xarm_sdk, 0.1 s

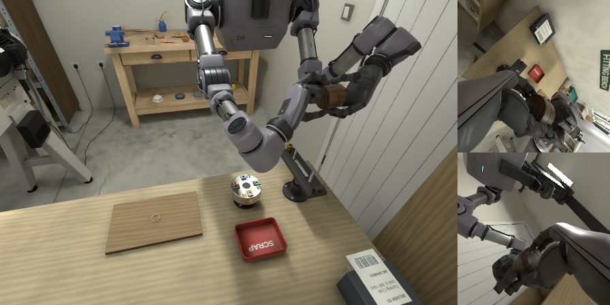R 592 -17 350, -1 100 2, -60 -2 80, 50, tips 15 13 124, 23 78 125, 5 79 125, -12 43 55, -28 40 51. L 594 17 349, 0 -100 0, -39 0 92, 53, tips 15 -11 125, 23 -79 126, 5 -79 126, -11 -40 66, -27 -38 59. Base. Camera 1016 -390 600, -73 22 -65, 28 96 2
right.set_servo_cartesian([591.9, -16.5, 350.0, 88.8, 36.8, 179.7])
right.set_gripper_position(443)
right.move_thumb(15.0, 13.3, 124.5)
right.move_index(23.3, 78.2, 125.3)
right.move_middle(5.0, 78.5, 125.5)
right.move_ring(-11.8, 43.3, 55.3)
right.move_little(-27.7, 39.8, 51.0)
left.set_servo_cartesian([593.9, 17.1, 349.0, 89.9, -23.1, 0.1])
left.set_gripper_position(471)
left.move_thumb(15.4, -10.8, 124.6)
left.move_index(23.4, -79.2, 125.5)
left.move_middle(5.0, -78.8, 125.9)
left.move_ring(-11.3, -40.1, 65.8)
left.move_little(-27.1, -37.7, 59.1)
base.move(0.0, 0.0, 0.0)

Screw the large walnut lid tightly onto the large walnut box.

right.set_servo_cartesian([591.9, -16.5, 350.1, 88.8, 35.6, 179.6])
right.set_gripper_position(309)
right.move_thumb(18.4, 46.5, 116.5)
right.move_index(22.4, 61.0, 122.2)
right.move_middle(5.0, 62.1, 120.3)
right.move_ring(-11.7, 43.3, 55.2)
right.move_little(-27.3, 39.5, 51.8)
left.set_servo_cartesian([593.9, 17.3, 348.7, 89.8, -24.2, 0.1])
left.set_gripper_position(339)
left.move_thumb(15.4, -11.8, 124.6)
left.move_index(23.4, -78.2, 125.5)
left.move_middle(5.0, -77.8, 124.9)
left.move_ring(-11.5, -40.1, 65.9)
base.move(0.1, -0.2, 0.0)
